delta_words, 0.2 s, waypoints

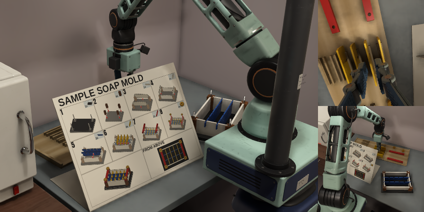R -94 700 1485, 1 100 0, 76 -1 -65, 18. Base. Camera 796, 1 43 90, 100 -3 0

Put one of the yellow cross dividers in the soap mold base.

R left 6 down 8 near 4 tipaway 0 B499501500
